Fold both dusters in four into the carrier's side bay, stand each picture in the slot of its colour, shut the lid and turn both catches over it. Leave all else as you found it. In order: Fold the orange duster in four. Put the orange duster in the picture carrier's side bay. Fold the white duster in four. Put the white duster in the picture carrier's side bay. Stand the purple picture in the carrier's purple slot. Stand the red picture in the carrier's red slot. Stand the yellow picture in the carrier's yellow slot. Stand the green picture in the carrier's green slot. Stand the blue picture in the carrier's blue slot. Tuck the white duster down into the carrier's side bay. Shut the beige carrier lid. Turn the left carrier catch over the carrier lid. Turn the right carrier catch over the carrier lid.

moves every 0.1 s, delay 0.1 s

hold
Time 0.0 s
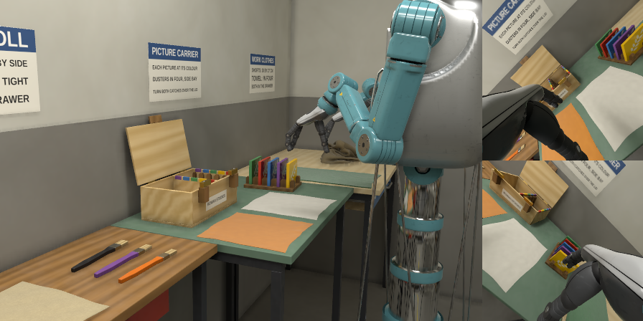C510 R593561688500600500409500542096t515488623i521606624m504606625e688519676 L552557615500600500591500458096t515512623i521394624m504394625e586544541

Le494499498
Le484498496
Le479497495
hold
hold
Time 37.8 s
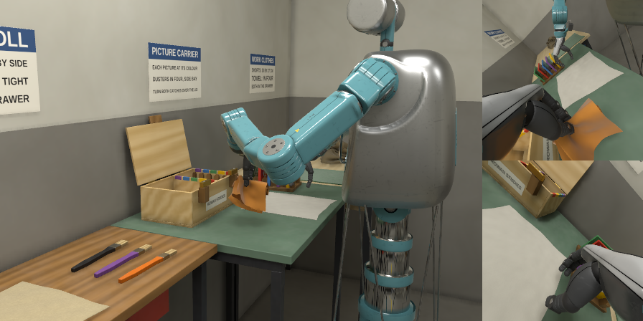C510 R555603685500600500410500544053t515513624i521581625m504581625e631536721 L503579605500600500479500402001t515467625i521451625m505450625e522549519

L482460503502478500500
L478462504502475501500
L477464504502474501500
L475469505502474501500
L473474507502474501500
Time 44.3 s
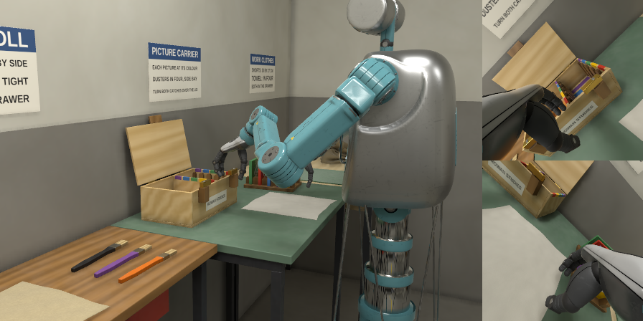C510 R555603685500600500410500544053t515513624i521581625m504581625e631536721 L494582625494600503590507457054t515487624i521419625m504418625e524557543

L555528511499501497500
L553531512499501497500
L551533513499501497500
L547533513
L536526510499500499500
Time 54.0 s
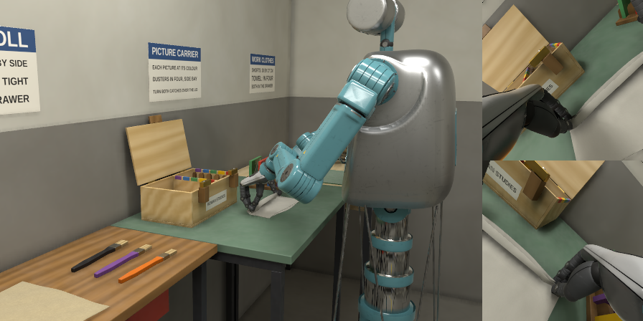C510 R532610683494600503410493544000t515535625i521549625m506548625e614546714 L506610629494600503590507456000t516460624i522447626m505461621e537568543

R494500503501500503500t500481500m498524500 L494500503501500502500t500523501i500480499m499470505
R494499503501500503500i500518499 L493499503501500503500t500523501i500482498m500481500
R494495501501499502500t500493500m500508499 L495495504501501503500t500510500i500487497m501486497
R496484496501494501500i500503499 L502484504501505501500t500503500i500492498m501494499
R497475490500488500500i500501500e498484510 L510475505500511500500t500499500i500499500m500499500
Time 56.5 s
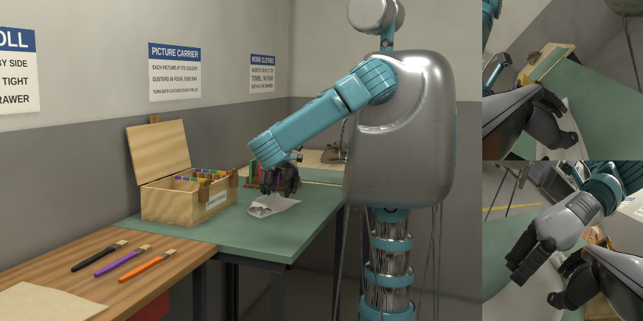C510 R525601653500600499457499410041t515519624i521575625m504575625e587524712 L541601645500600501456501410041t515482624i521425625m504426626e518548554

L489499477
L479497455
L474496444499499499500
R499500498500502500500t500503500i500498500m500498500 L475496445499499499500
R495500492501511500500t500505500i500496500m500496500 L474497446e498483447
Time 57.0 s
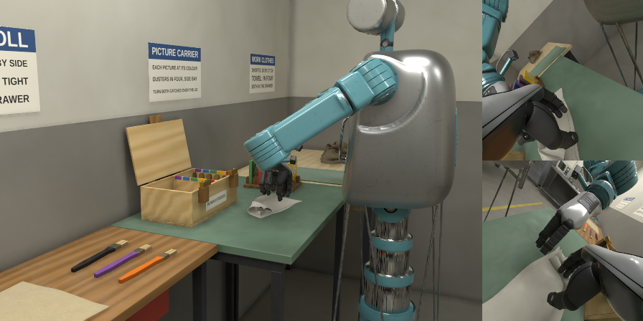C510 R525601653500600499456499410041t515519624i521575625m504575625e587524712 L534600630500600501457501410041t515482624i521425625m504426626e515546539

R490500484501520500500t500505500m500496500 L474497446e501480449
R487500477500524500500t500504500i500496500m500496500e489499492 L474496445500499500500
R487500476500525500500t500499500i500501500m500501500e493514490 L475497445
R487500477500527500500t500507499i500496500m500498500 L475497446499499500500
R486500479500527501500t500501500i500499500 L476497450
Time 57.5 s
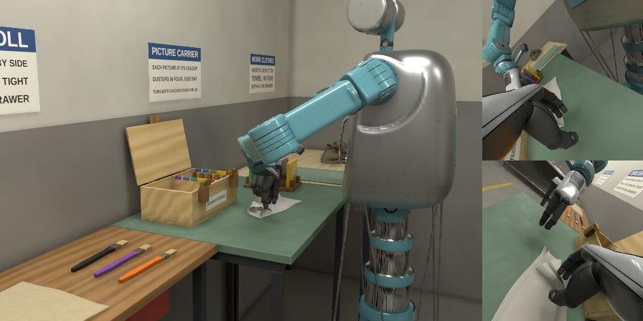C510 R519601644501600500426500432032t515523624i521571625m504571625e583524709 L519598599500600501458501409041t515482624i521425625m504426626e517536511

R486500479500525501500t500505499i500497500 L484498468
R487500482500523501500t501513497i500491498m500495499
R491499489500516501500t500501500i500499500m499500500
R496500495500508501500t500495501m500500501
R499500498
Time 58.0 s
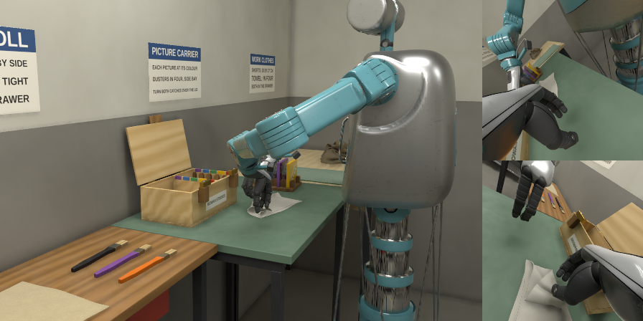C510 R513601635499600500407499464019t516532623i521565624m504567625e580536701 L514597588500600500459500409041t515482624i521425625m504426626e521531501

hold
L500500500
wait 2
R502517499
R504531497
R503528498500500499500
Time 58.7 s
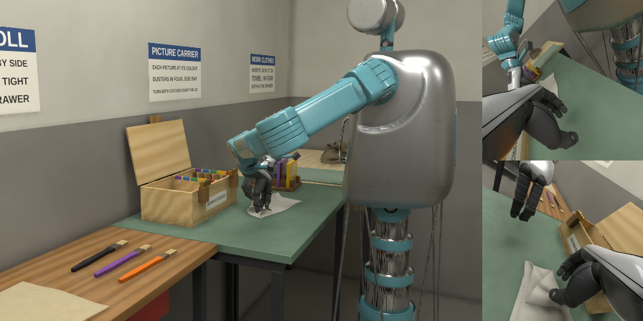C510 R513604635499600500406499465027t515525624i521568625m504568626e580538700 L514597588500600500459500409041t515482624i521425625m504426626e521531501

R501515499
R500506500
hold
hold
Rt500505500i500496500m500494499
hold
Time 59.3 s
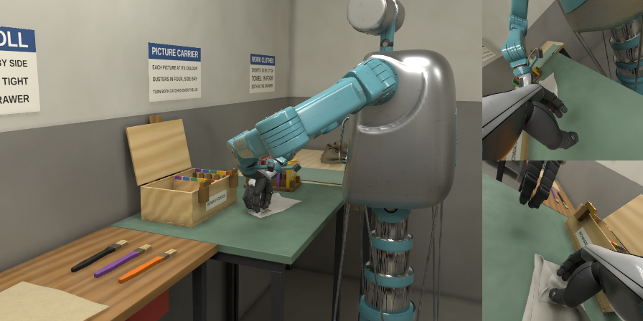C510 R514612634500600500406500465027t515525624i521568625m504568626e581542697 L514597588500600500459500409041t515482624i521425625m504426626e521531501

Ri500496500
Rt500504500i500496500m500496500
Ri500496500m500496500
Rt499503500i500496500m500496500
Rt499504500i500496500m500496500
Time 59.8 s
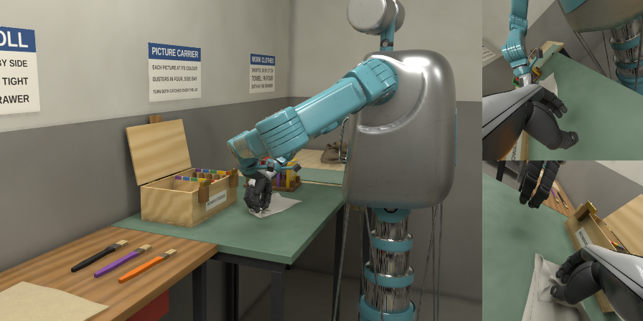C510 R514612634500600500406500465014t516532624i521562625m505561625e581542697 L514597588500600500459500409041t515482624i521425625m504426626e521531501

Ri500496500m500496500
Rt500504500i500496500m500496500
Rt500504500i500496500m500496500
Rt500504500i500495500m500496500
Rt500504500i500495500m500495500
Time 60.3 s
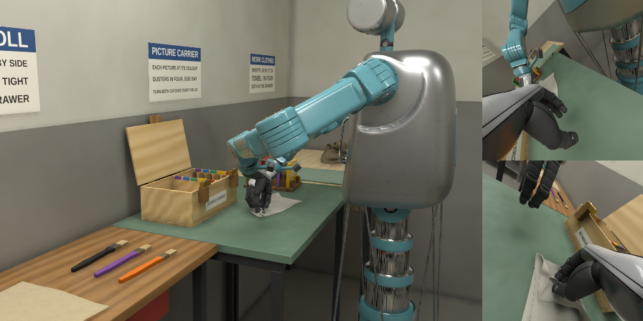C510 R514612634500600500406500465005t515536624i521557625m505555625e581542697 L514597588500600500459500409041t515482624i521425625m504426626e521531501

Rt500505500i500495500m500495500
Rt500506500i500494499m500495500
Rm500497499
Rt501516495i499489496m500494497
Rt503528488i498482492m500490494
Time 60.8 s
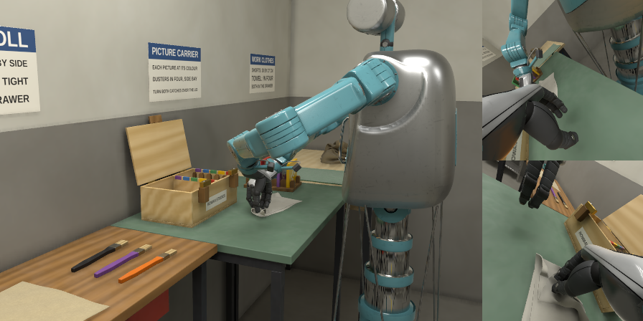C510 R514611634500600500406500465000t515537626i522553626m504551627e581542697 L514597588500600500459500409041t515482624i521425625m504426626e521531501

Rt504536482i497476488m501486492
Rm501487493
hold
hold
hold
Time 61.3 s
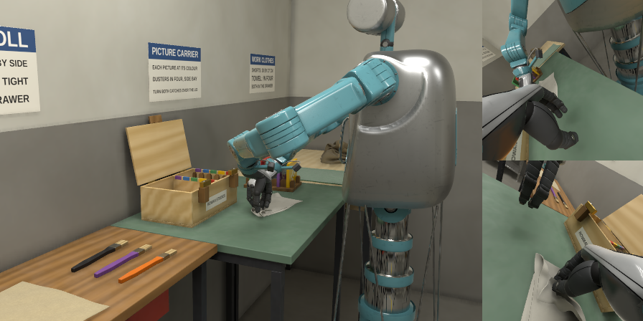C510 R514612634500600500406500465000t515539625i521551626m504547624e581542697 L514597588500600500459500409041t515482624i521425625m504426626e521531501

R500501500
hold
hold
R500500500
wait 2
R500499500e498496501
R500497500
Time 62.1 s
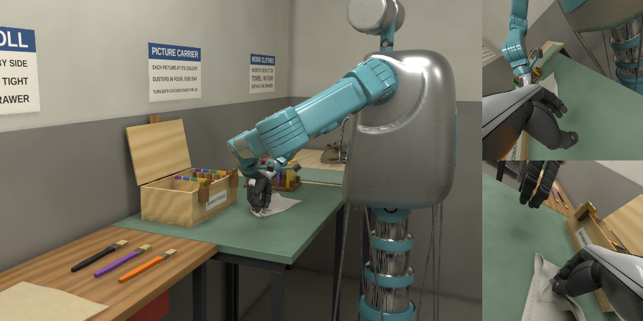C510 R514612634500600500406500465000t515539625i521550626m504547624e581542697 L514597588500600500459500409041t515482624i521425625m504426626e521531501

R499493500
R497490499
R496489499
R497491499
R498495499
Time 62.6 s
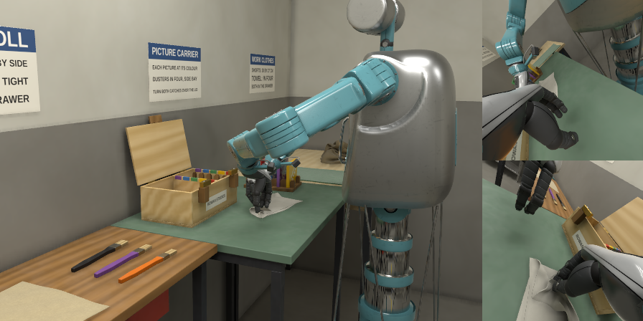C510 R513608634500600500406500465000t515539625i521550626m504547624e580540698 L514597588500600500459500409041t515482624i521425625m504426626e521531501

R499498499
hold
hold
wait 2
R495497501497503508500
R489494501495506515500
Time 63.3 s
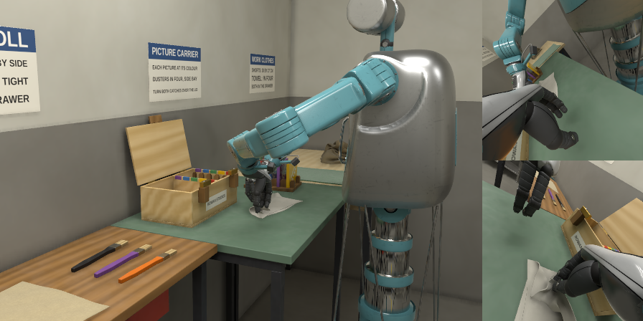C510 R512606633499600500406499465000t515539625i521550626m504547624e579539698 L514597588500600500459500409041t515482624i521425625m504426626e521531501

R487495502495508517500
R486496502495508517500
R485500502496507515500
R484504502497507512500
R483508501498507510500
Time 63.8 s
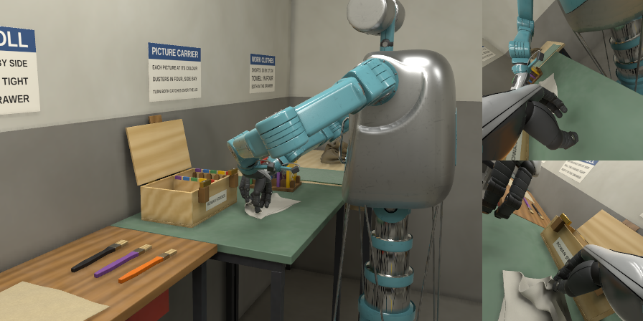C510 R504604634470595493407470479000t515539625i521550626m504547624e588550697 L514597588500600500459500409041t515482624i521425625m504426626e521531501

R484510501499507509500
R486509501499506508500
R489507501499505506500
R492506500499504505500
R494504500e500504493
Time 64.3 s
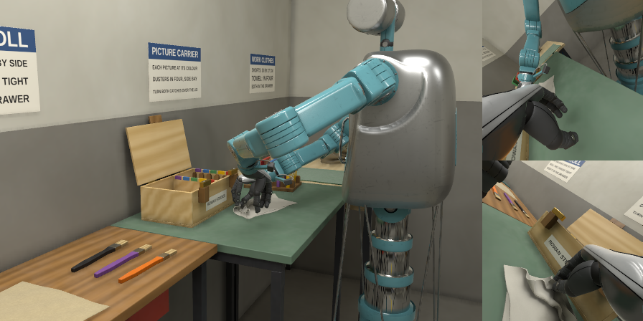C510 R496608635457590495410457490000t515539625i521550626m504547624e591559689 L514597588500600500459500409041t515482624i521425625m504426626e521531501

R497502500500501502500e499500498
Re499500500
hold
hold
hold
L495504515504499498500t500495500i500505500m500506500
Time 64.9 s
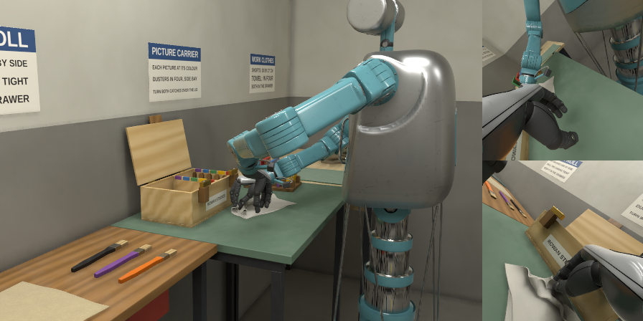C510 R495609635455589495411455491000t515539625i521550626m504547624e591560687 L514597588500600500459500409041t515482624i521425625m504426626e521531501

L490507531509498496500t500489500i500511500m500512500
L488509538511498495500t500488500i500512500m500512500
L489509538511498496500t500491500i500505500m500506500
L489509538511498496500i500505500m500503500
L488510537511498496500t500499499i500502499m500502499
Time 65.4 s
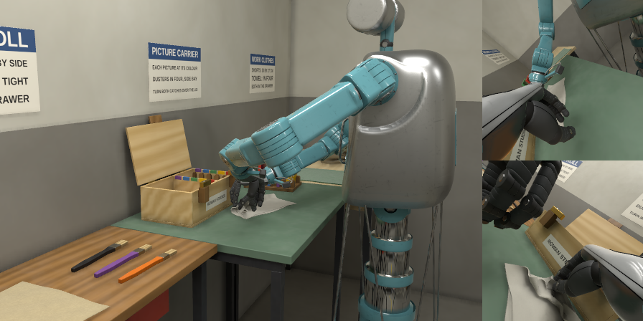C510 R495609635455589495411455491000t515539625i521550626m504547624e591560687 L510600603507599514461515409018t516470625i521436625m504437626e519539511

L488512536512498496500t500492497i500507498m500504498
L490514533511498496500t499499500i500501500m500501500
L494518521507498498500
L498521509
L499517502m500499500e502505508
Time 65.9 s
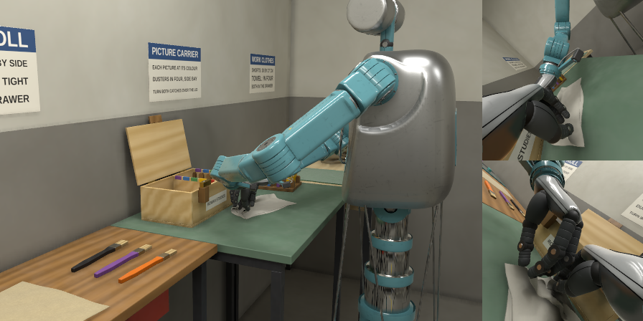C510 R495609635455589495411455491000t515539625i521550626m504547624e591560687 L505607620513594532466534412012t515466624i521439625m504439625e520550526

L500510500
L503504497
L508503494
L510502492t501504501
L511502491
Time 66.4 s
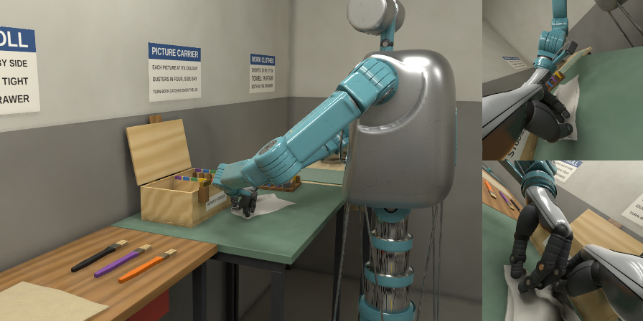C510 R495609635455589495411455491000t515539625i521550626m504547624e591560687 L506611620512594532466535412011t514464623i521439625m504439625e521551526

L511502491t502505501
L510502491t502506501
L509502493t502506502
L507502494t503506502
L506502495t502506502
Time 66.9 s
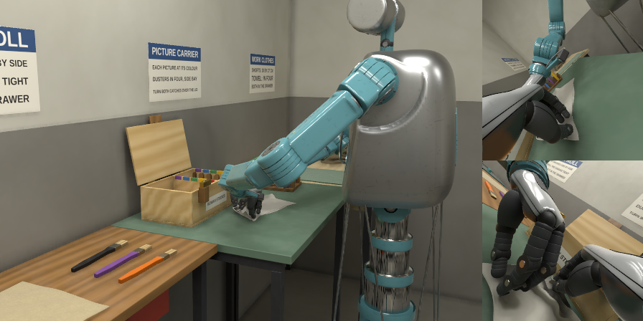C510 R495609635455589495411455491000t515539625i521550626m504547624e591560687 L511611616512594532466535412012t514466624i521439625m504439625e523551521

L506502495
Lt502506501
hold
hold
Lt502506501
hold
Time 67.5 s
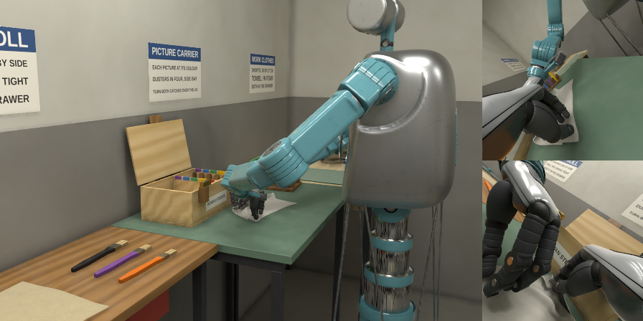C510 R495609635455589495411455491000t515539625i521550626m504547624e591560687 L512611615512594532466535412014t515467624i521439625m504439625e524551519

Rt504531486i498482491m501494496
Rt502514493i499496497m500504499
Rt500495499i500512501m500515501 Lt502506502
Rt500487500i500516501m499519502
Rt500484500i500516499m500516501
Rt500489500i500509499m500509500
Rt500496500i500503500m500503500
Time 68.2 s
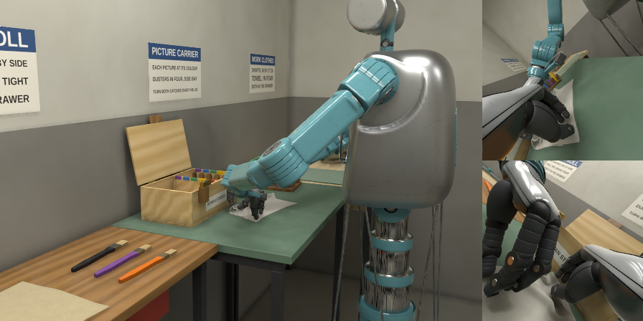C510 R495609635455589495411455491020t515530625i521565626m504565626e591560687 L512611615512594532466535412014t515468625i521439625m504439625e524551519

hold
Rt500501500i500499500m500499500
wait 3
Lt501507501
hold
R500496500
R501490500
R502484501 L501500498
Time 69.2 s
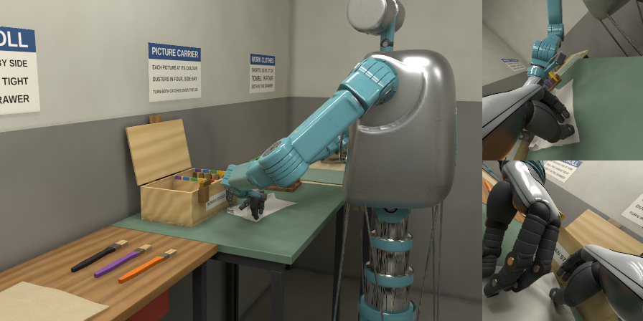C510 R495609635455589495411455491026t515526624i521567625m504567625e591560687 L512611615512594532466535412014t515468624i521439625m504439625e524551519

R502482501 L502495498
R507484501501500495500t500494500i500506500m500506500 L503488499t501512500i500494500m500494500
R518487500502499485500t500492500i500507500m500507500 L506482501t500512499i500488500m500489500
R523492504503498478500 L509481505498502501500t499508499i500487500m500488500
R520497509503496476500m500503500 L510484509496503502500t499503499
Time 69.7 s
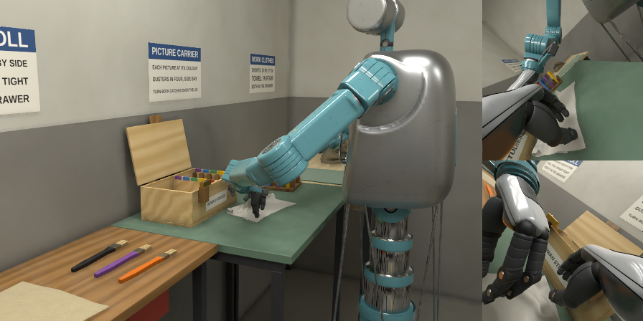C510 R499601635463593496408463491035t515522624i521572625m504572625e589555693 L514607615512594532466534412030t516479625i521434625m504433625e523549517

R514500513503494478500t500499500 L509488515495504502500e487490514
R510501514503491481500 L509493520494506503500t499499500i500499500e485491522
R507500514502486487500e491473514 L509496523493507504500
R505500514501480494500 L508498524492506504500
R504501515501477498500 L508498524492506504500
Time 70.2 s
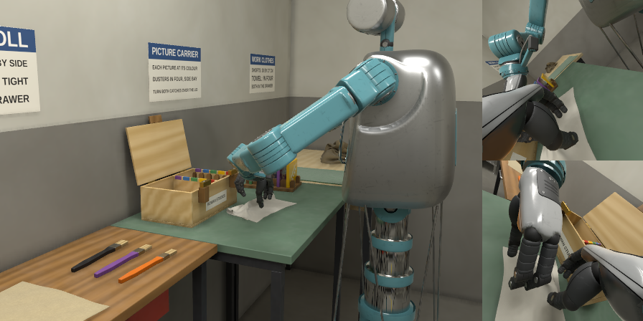C510 R508600641497600499403497475041t515519624i521574625m504575625e582541700 L519602623510597522457524413041t515482624i521425625m504426625e516544525

R504501514500476499500 L508499524493506504500
R502501514500476499500 L508499524494506504500
R502501515500477499500 L508499524493506504500
R502501514500477499500 L508500522493506503500
R502501514500478500500 L507499521494505503500
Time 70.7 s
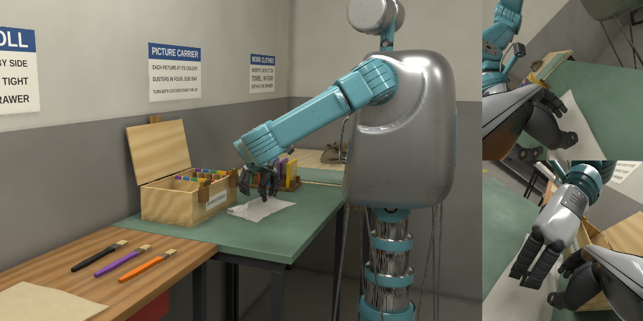C510 R510601649500600500422500437041t515519624i521574625m504575625e582530706 L523601635504600508446509416041t515481624i521425625m504425625e513542543

R501500510500483500500 L506499516496504503500
R501500505500490500500 L504500510497502502500
R501500501500495500500 L502500505
hold
L500500501
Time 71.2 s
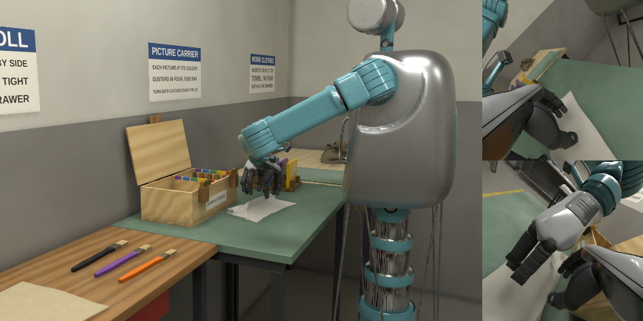C510 R510601653500600500440500420041t515519624i521574625m504575625e582530706 L525601642501600500441501419041t515481624i521425625m504425625e513541554

hold
L500500500500501500500
hold
hold
R497521494500503500500 L496520492500503500500
R495538488500505500500 L493538485500505501500
